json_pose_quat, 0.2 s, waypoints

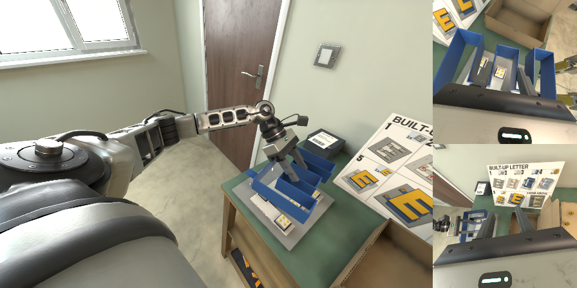R 454 -151 438, 76 6 -64, 8 -100 0, 44. L 500 101 156, -1 -75 -66, -100 0 1, 52. Base. Head 44 40. Camera 102 59 526, 56 53 -64, 69 -72 0
{"right": {"position": [0.454, -0.151, 0.438], "rotation": [0.018, -0.906, -0.037, -0.421], "gripper": 0.044}, "left": {"position": [0.500, 0.101, 0.156], "rotation": [0.294, 0.645, -0.644, 0.289], "gripper": 0.052}, "base": [0.000, 0.000, 0.000], "head": [0.764, 0.692]}

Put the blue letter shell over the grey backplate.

{"left": {"position": [0.504, 0.096, 0.112], "rotation": [0.310, 0.603, -0.684, 0.271], "gripper": 0.042}}
